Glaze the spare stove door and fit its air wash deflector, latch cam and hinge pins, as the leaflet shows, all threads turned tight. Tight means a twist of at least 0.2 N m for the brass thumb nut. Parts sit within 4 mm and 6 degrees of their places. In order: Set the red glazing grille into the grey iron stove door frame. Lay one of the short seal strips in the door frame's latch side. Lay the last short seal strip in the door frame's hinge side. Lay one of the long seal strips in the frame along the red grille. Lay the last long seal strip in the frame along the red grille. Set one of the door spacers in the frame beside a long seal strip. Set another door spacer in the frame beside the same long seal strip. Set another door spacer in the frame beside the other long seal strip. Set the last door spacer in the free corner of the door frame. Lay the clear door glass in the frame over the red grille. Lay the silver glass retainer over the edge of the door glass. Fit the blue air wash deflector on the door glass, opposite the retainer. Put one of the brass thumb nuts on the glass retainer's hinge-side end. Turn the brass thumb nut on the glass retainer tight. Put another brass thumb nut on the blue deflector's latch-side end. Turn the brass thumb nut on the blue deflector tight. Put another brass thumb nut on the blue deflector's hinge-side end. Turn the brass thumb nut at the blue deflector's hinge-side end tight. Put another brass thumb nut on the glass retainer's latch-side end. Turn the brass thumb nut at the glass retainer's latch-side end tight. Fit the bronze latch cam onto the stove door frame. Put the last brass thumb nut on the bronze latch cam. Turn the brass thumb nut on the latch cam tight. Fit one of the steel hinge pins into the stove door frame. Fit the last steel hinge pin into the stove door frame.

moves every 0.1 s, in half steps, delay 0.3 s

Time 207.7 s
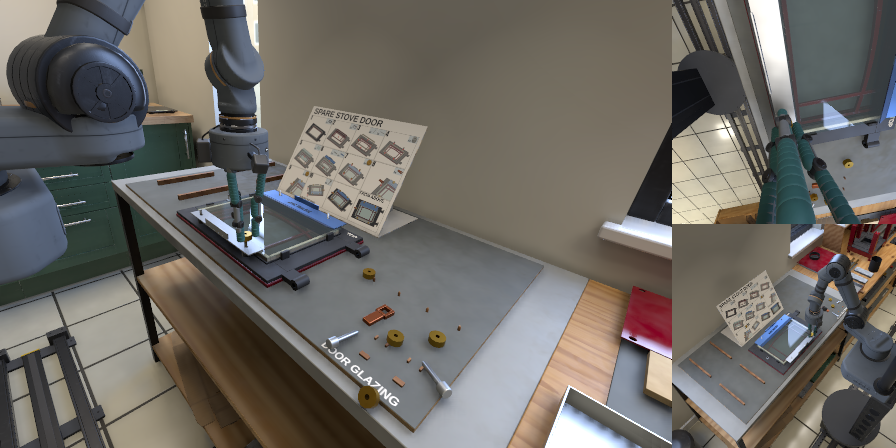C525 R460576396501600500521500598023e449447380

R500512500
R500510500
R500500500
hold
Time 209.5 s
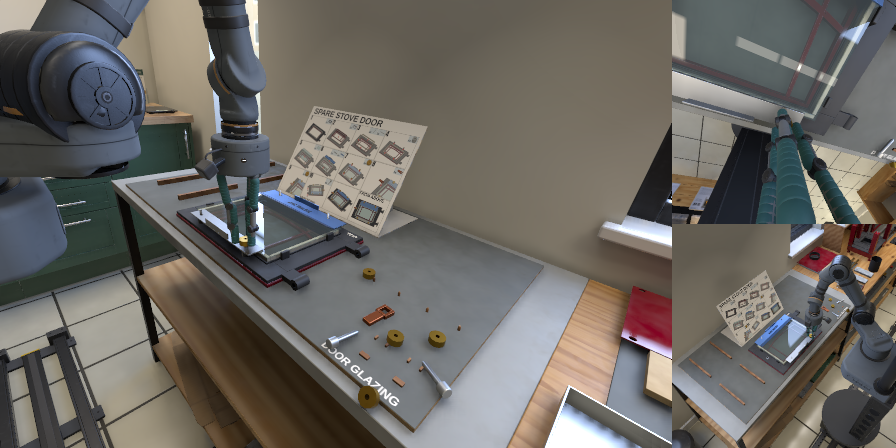C525 R460579396500600500597500523023e452450376

R500500500500608500500
R500500500500608500500e500500496
R500500500500608500500
R500500500500608500500
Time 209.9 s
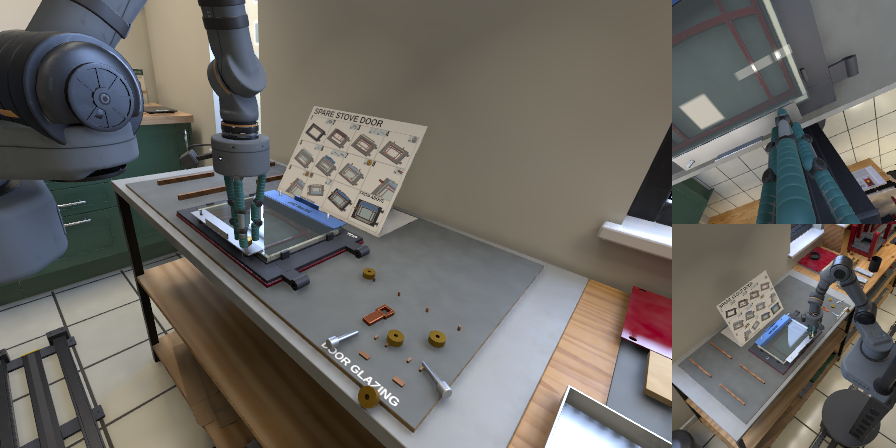C525 R460579396500600500578500437023e452450376

R500500502500608500500e500500498
R500500502500608500500
R500500502500608500500
R500500502500608500500
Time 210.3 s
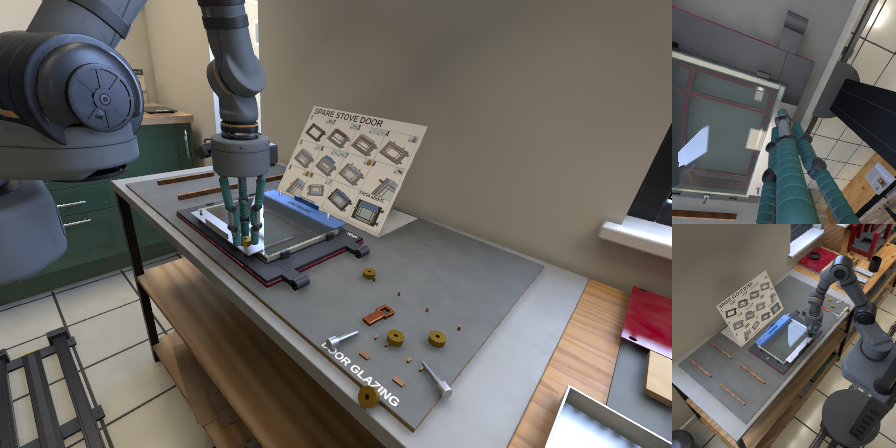C525 R460579396500600500509500400023e452450375

R500500502500608498500e496498498
R500500502500608500500
R500500502500610500500e500502496
R500500502500608500500
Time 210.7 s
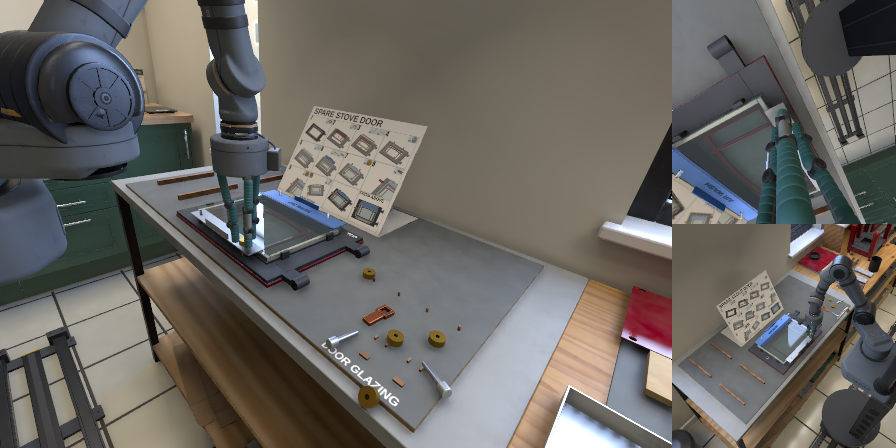C525 R460579396500600500434500425023e451450376

R502500502500608500500
R502500502500594498510
R502500502500518498509
R502500502500436500500
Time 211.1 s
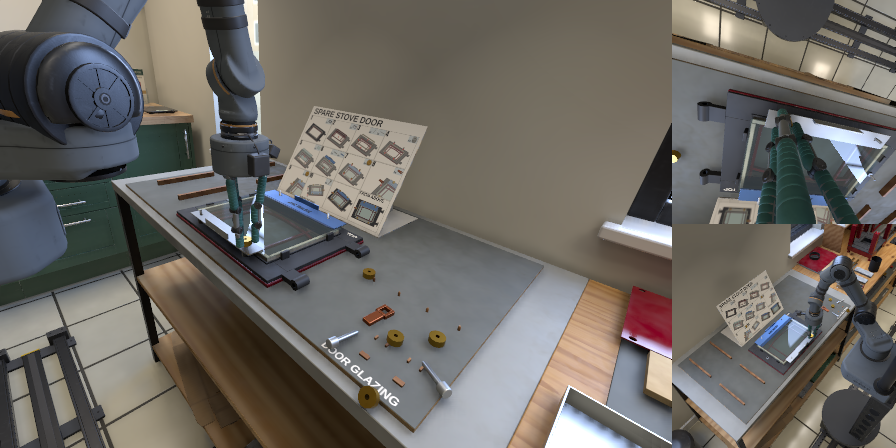C525 R460579396500600500400500496023e452451376

R500502498500396500500
R500500498500388500500
R500500498500388500500
R500500500500388500500
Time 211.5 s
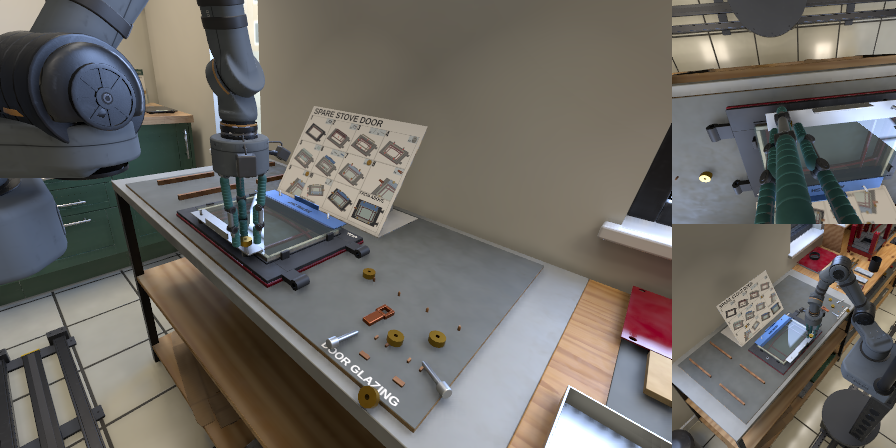C525 R460579396500600500400500492033e451450376

R500500500500388500500
R500500500500388500500
R500500500500390500500
R500500500500390500500
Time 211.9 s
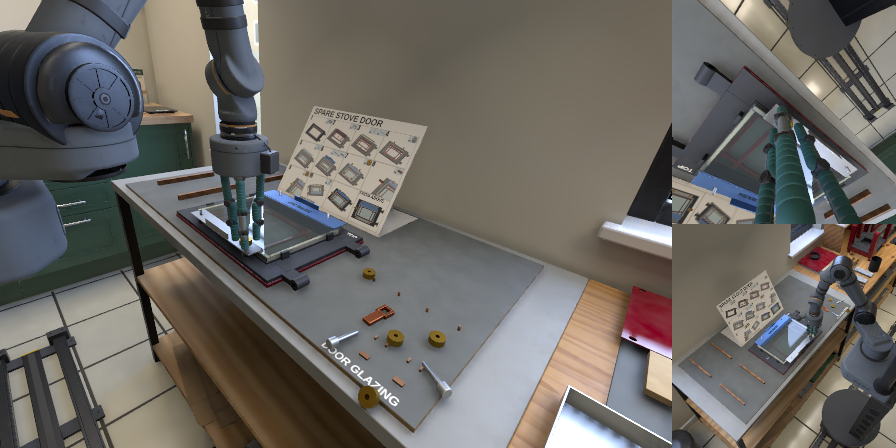C525 R460579396501600500439501420032e451451375

R500502500500388500500
R500502500500388500500
R500500500500388500500
R500500500500388500500
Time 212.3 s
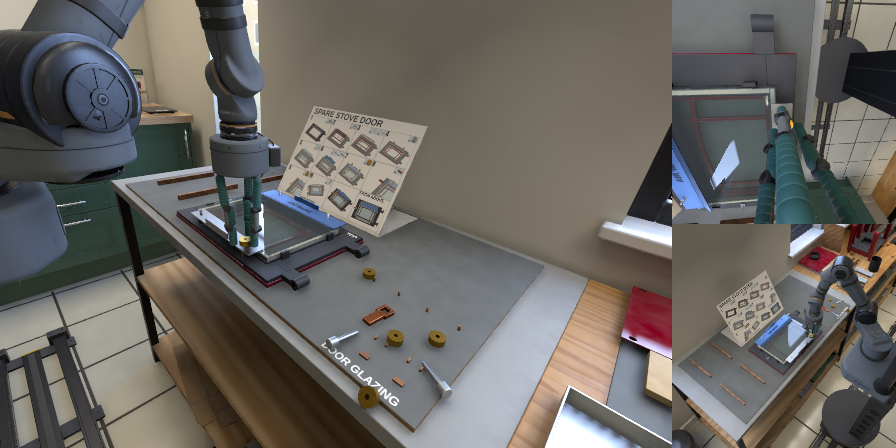C525 R460579396500600501517500402032e451451374

R500500500498388500500
R500500500498388500500
R500500500500388500500
R500502500500390500500
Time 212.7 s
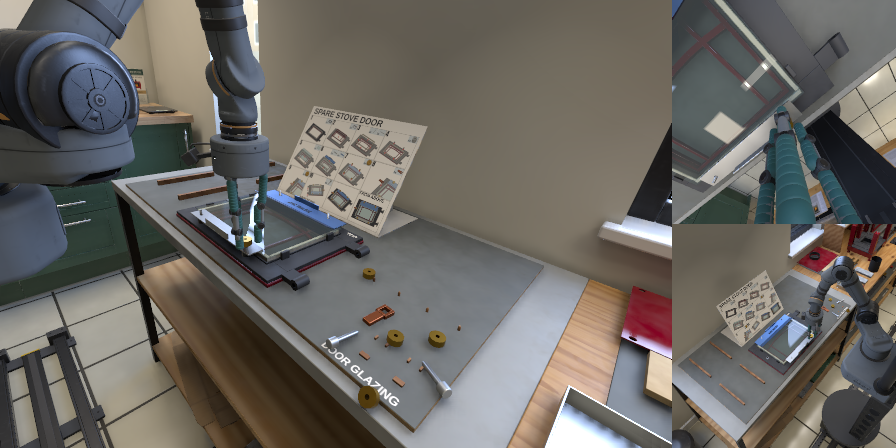C525 R460579396500600501585500447032e452452373

R500500500500390500500
R500500500500390500500
R500500500500388500500
R500500500500388500500
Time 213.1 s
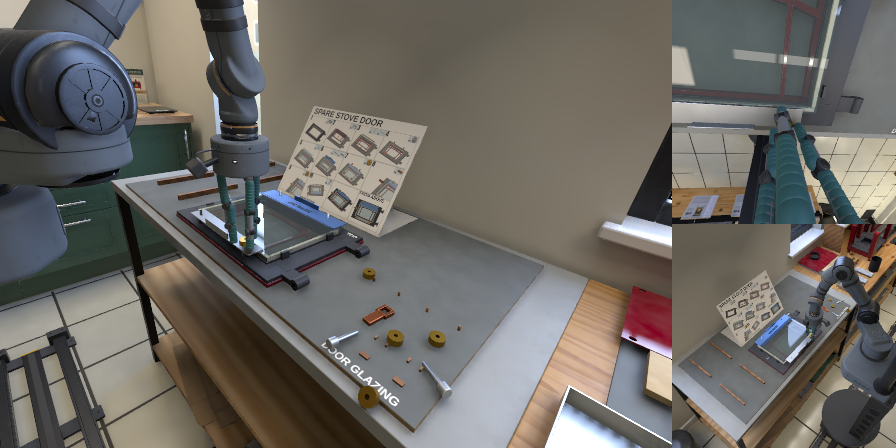C525 R460579396500600500596500526032e452452373

R500500500500390500500
R500500500500390500500
R500500500500388500500
R500502500500388500500
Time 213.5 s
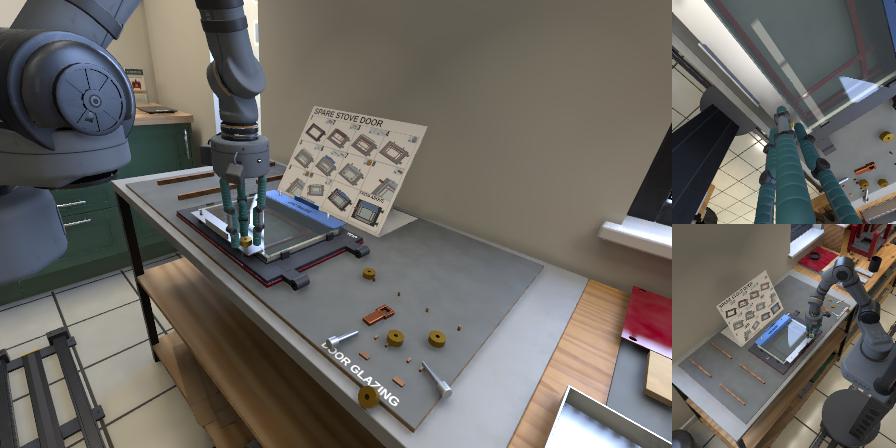C525 R460579396500600500546500589032e452452372

R500502500500388498500
R500500500500396498500
R500500500500434500500
hold
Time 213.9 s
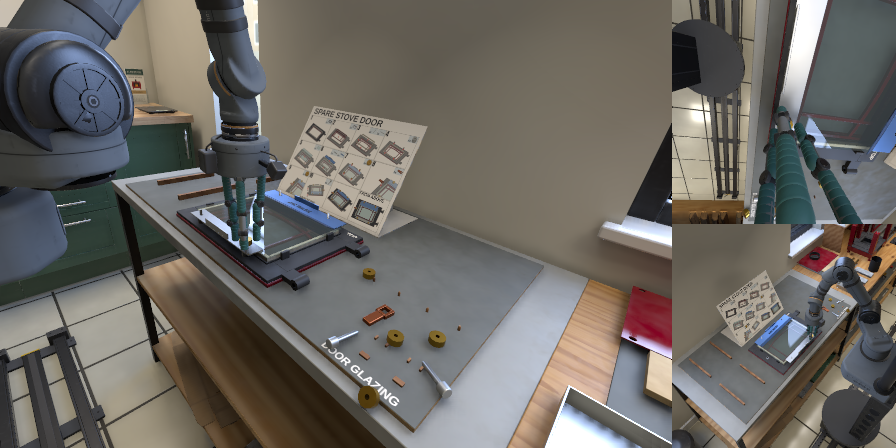C525 R460579396500600500465500594032e451453372

hold
hold
R500500500500546500484e499502494
R498500500500590500500
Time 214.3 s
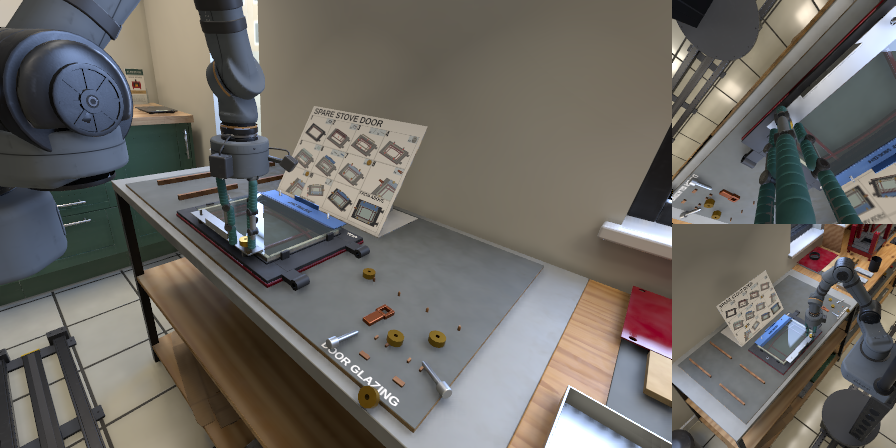C525 R460579396500600500431500573033e451453372

R498500500500608500500
R500500500500610500500
R500500500500610500500
R500500500500608500500
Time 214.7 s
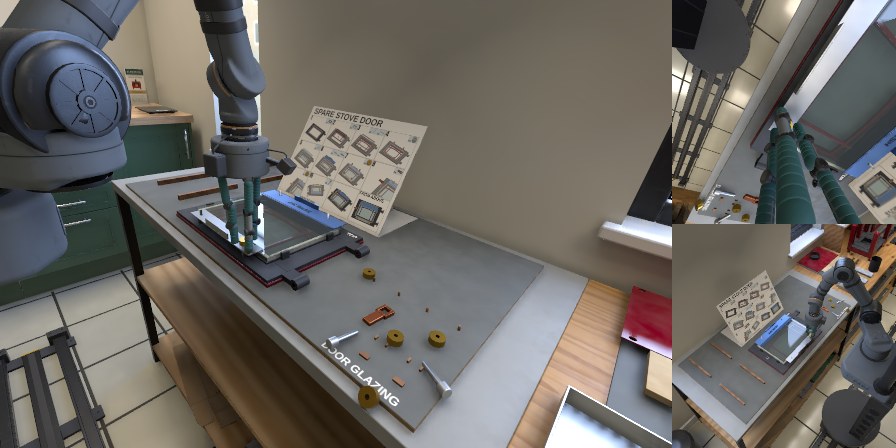C525 R460579396500600500468500595025e451453372

R500500500500610500500
R500500500500610500490
R500500500500610500500
R498500500500610500500
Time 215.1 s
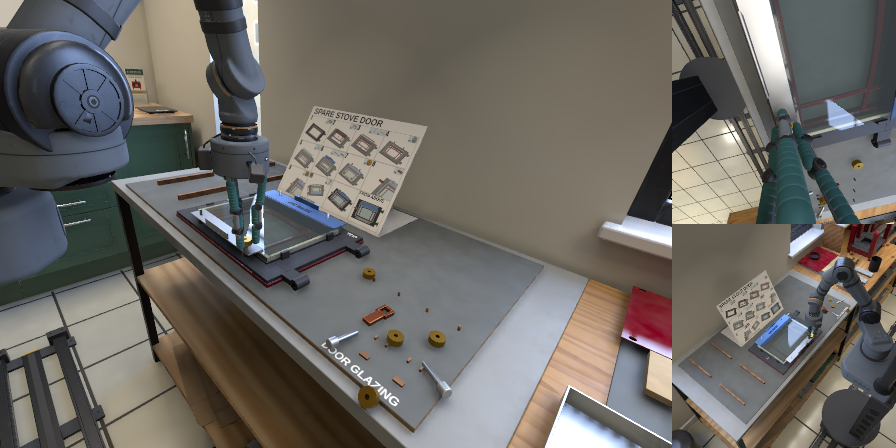C525 R460579396500600500547500588023e451453373

R498500500500610500500e500502496
R498500500500608500500
R498500500500608500500
R498500502500610500500
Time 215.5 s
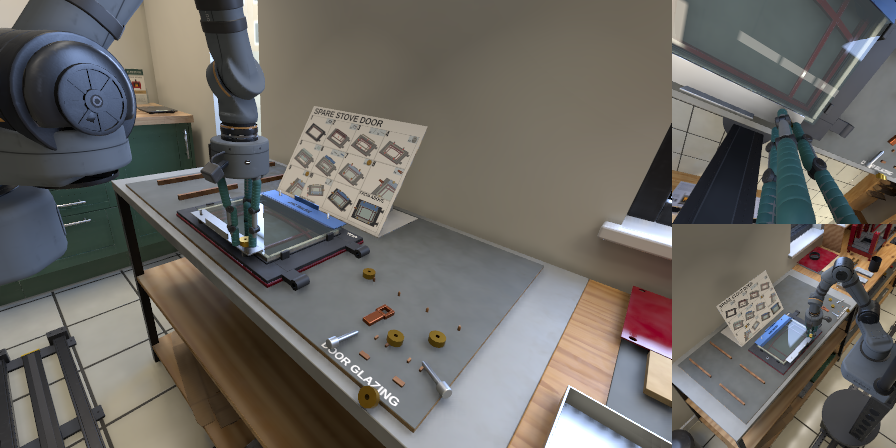C525 R460579396500600500597500526023e451452373

R498500502502610500500
R500500502502608500500
R500500502500608500500
R500500502502610500500
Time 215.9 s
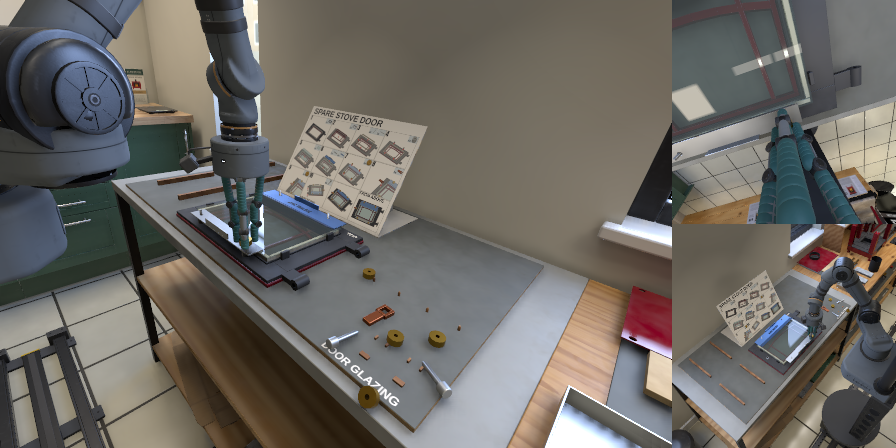C525 R460579396500600500585500448023e452452373

R500500502502610500500
R500500502500608500500
R500500502500608500500
R500500502502608500500
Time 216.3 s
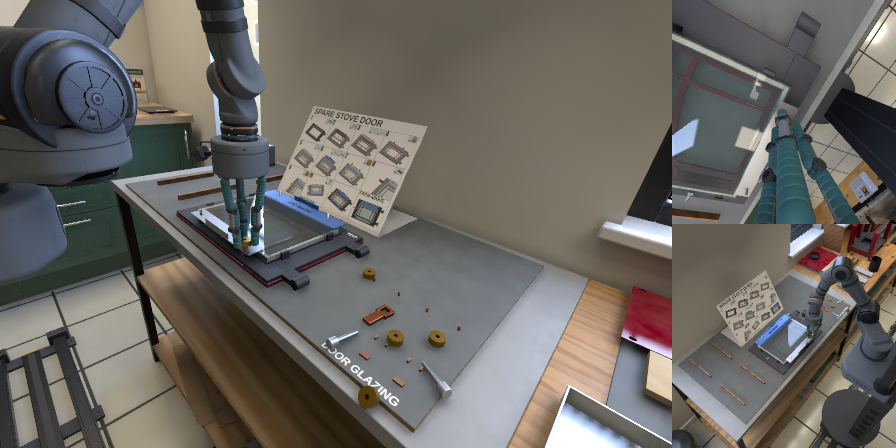C525 R460580396500600500521500402023e452452374

R500500502500610500500
R500500502500610500500
R500500502500610500500
R500500502500610500500
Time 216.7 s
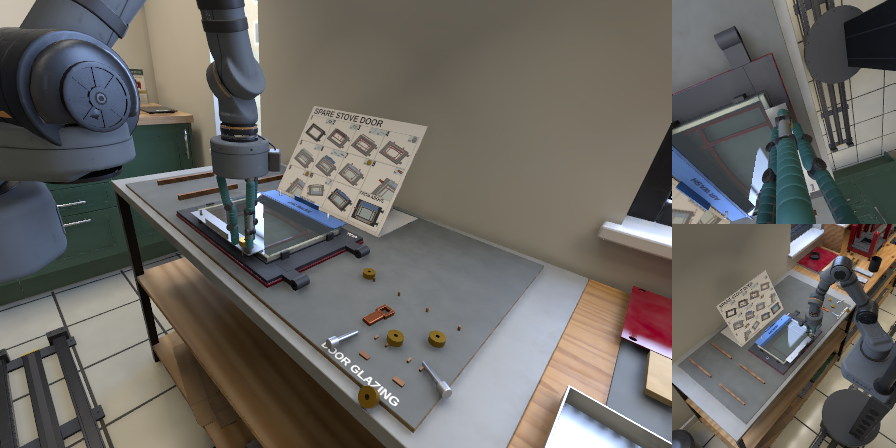C525 R460580396500600500444500417023e452451375

R500500500500610500500e500502498
R500500500500594500510
R500500500500518500509
R500500500500436500500
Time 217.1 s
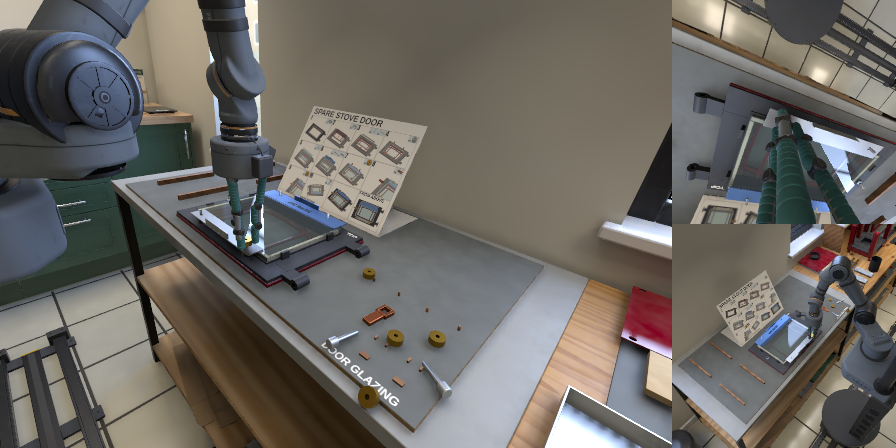C525 R460580396500600500401500485023e452451376

R500500500500396500500
R500500498500388500500
R500500498500388500500
R500500500500388500500
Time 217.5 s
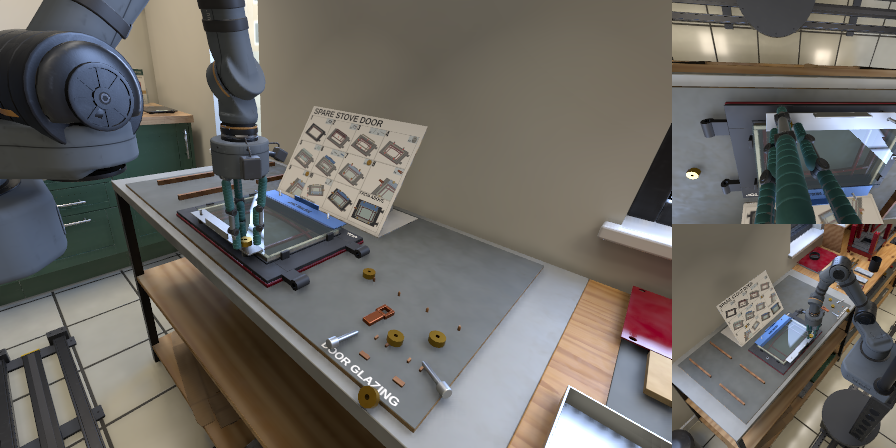C525 R460580396500600500402500480032e452451376

R500500502500390500500
R500500500500388500500
R500500500500388500500
R500500500500388500500
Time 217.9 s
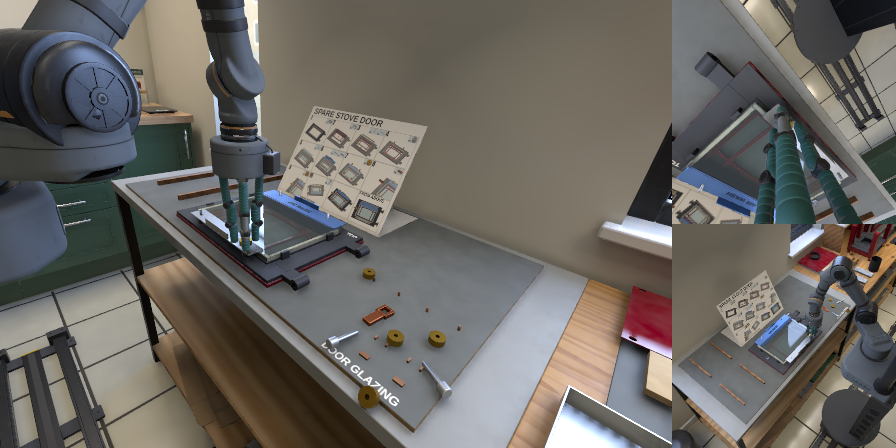C525 R460580396500600500448500414032e452452375

R500500500500388500500
R500500500500388500500
R500500500500388500500
R500500500500388500500
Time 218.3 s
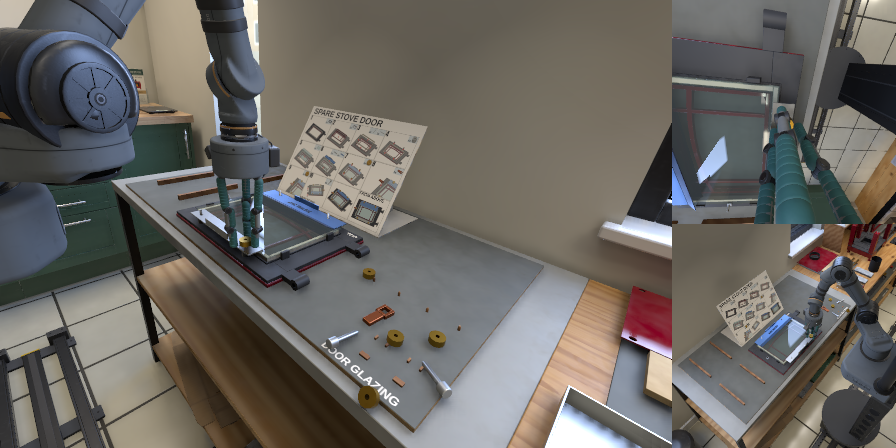C525 R460580396500600500529500404032e452452374

R500500500500390500500
R500500500500388500500
R500500500500388500500
R500500500498388500500
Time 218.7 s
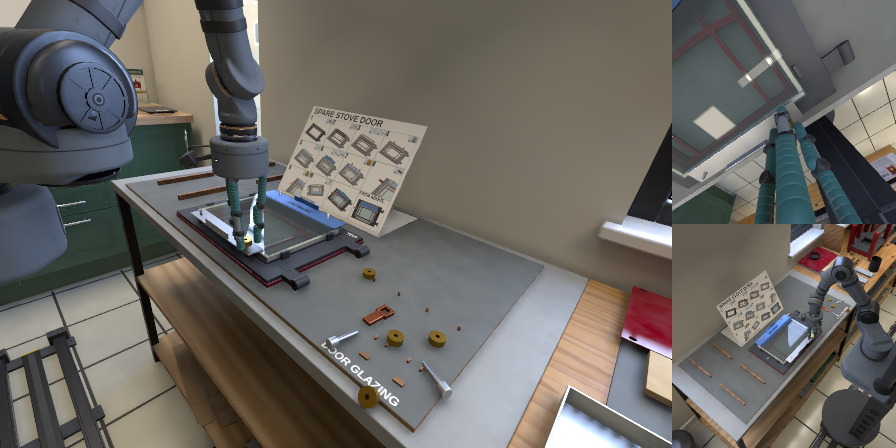C525 R460580396500600500590500457032e451452374

R500500500498390500500e499506492
R500500500500388500500
R500500498500390500500
R500500500500388500500
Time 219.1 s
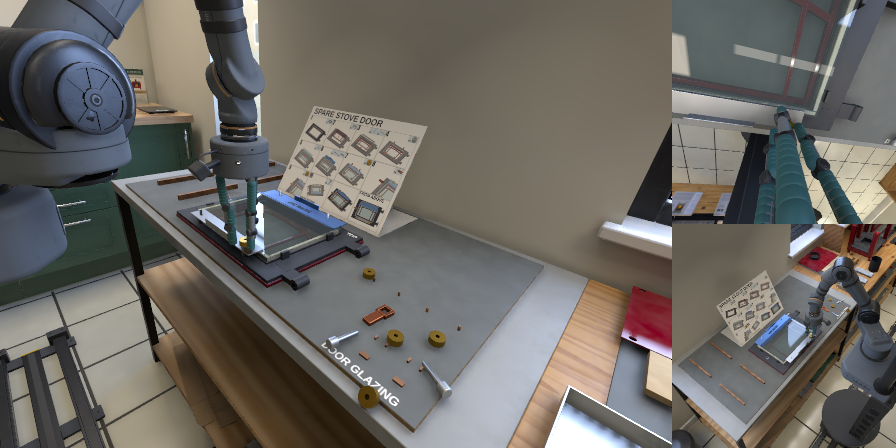C525 R460580396500600500593500538032e451453373

R500500502500388500500
R500500500500388500500
R502500500500388500500
R502500500500388500500
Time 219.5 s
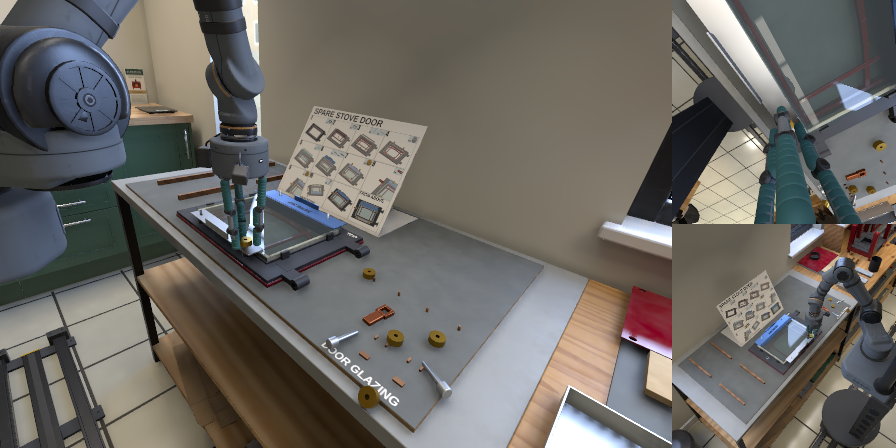C525 R460580396500600500535500594032e451453372

R500500500500390500500
R500500500500398500500
R500500500500436500500
R500500500500476500500
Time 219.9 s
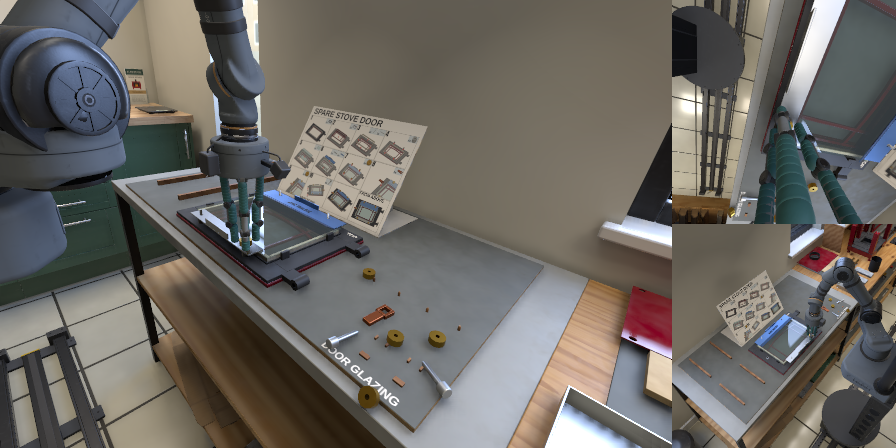C525 R460580396500600500454500589032e451453372

hold
hold
R500500500500548498484
R500500500500594498500
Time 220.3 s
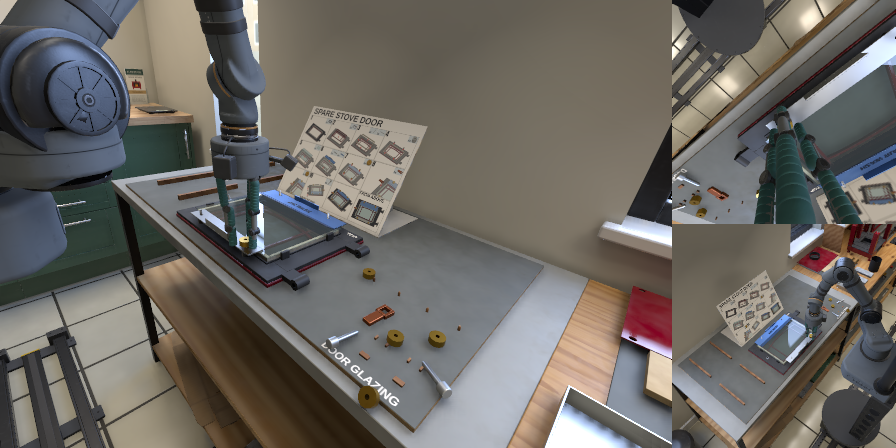C525 R460580396500600500423500564032e452453372

R500500500500612500500
R500500500500610500500
R500500500500612500500
R498500500500612500500e500502498
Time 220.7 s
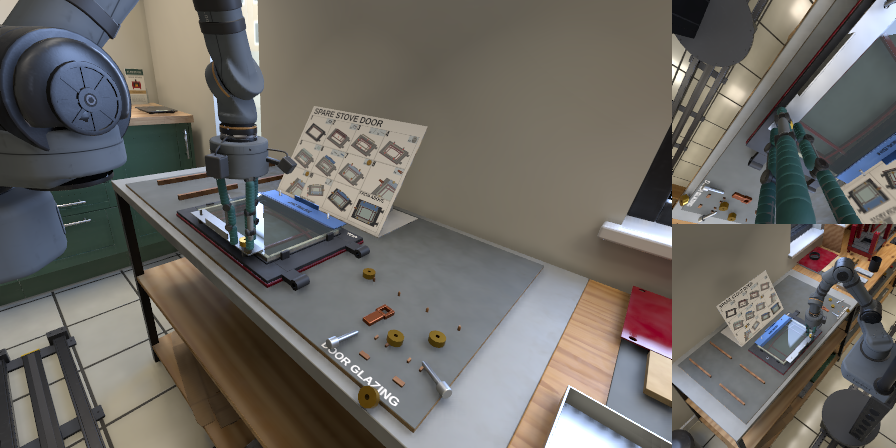C525 R460580396501600500458500591025e451453372

R498500500500612502500
R498500500500610502490
R498500500500612500500
R498500502500612500500
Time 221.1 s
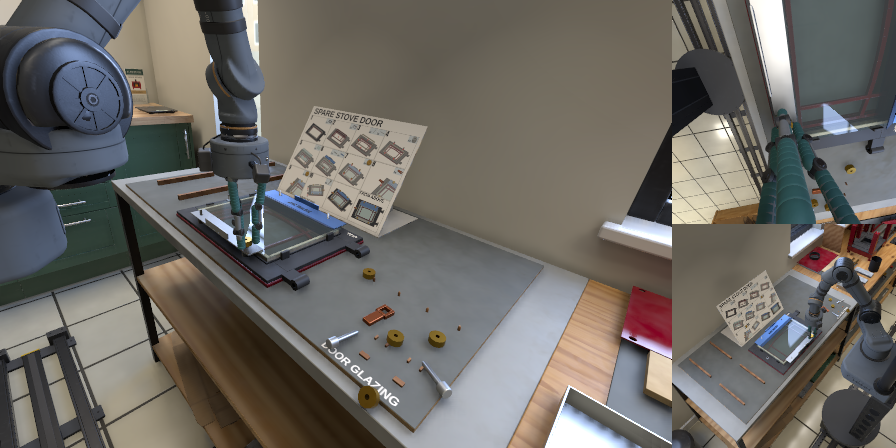C525 R460580396501600499539500592024e451453372

R498500502500612500500
R498500502500610500500
R500500502502612500500
R500500502502612500500
